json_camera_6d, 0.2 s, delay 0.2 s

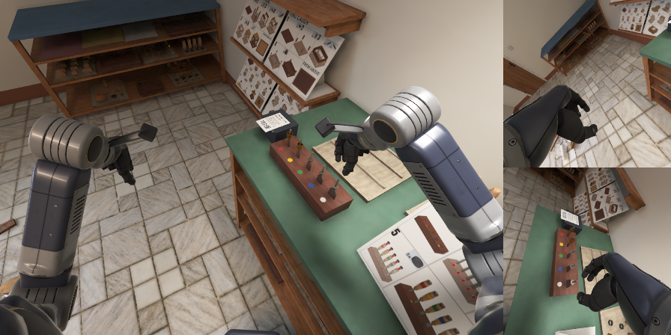R 221 -9 576, 5 70 71, 6 -72 70, 29, tips 15 24 124, 24 68 125, 6 69 125, -10 40 66, -21 39 60. L -290 13 574, 0 65 76, 38 70 -60, 17, tips 15 -25 125, 15 -69 126, 6 -43 74, -10 -41 66, -21 -39 59. Base. Camera 688, 0 -65 -76
{"right": {"position": [0.221, -0.009, 0.576], "rotation": [-0.997, -0.013, 0.079, 0.065, -0.716, 0.695], "gripper": 0.029, "thumb": [0.015, 0.024, 0.124], "index": [0.024, 0.068, 0.125], "middle": [0.006, 0.069, 0.125], "ring": [-0.010, 0.040, 0.066], "little": [-0.021, 0.039, 0.060]}, "left": {"position": [-0.290, 0.013, 0.574], "rotation": [0.925, -0.291, 0.245, 0.380, 0.705, -0.599], "gripper": 0.017, "thumb": [0.015, -0.025, 0.125], "index": [0.015, -0.069, 0.126], "middle": [0.006, -0.043, 0.074], "ring": [-0.010, -0.041, 0.066], "little": [-0.021, -0.039, 0.059]}, "base": [0.000, 0.000, 0.000]}

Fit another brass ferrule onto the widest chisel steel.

{"right": {"position": [0.293, -0.066, 0.583], "rotation": [-0.980, 0.197, -0.001, -0.114, -0.562, 0.819], "gripper": 0.029, "thumb": [0.015, 0.024, 0.124], "index": [0.024, 0.069, 0.125], "middle": [0.006, 0.069, 0.125], "ring": [-0.010, 0.041, 0.066], "little": [-0.021, 0.039, 0.060]}, "left": {"position": [-0.290, 0.013, 0.575], "rotation": [0.925, -0.290, 0.245, 0.380, 0.705, -0.599], "gripper": 0.017, "thumb": [0.015, -0.024, 0.124], "index": [0.015, -0.070, 0.125], "middle": [0.006, -0.043, 0.074], "ring": [-0.010, -0.041, 0.066], "little": [-0.021, -0.039, 0.059]}, "base": [0.000, 0.000, 0.000]}
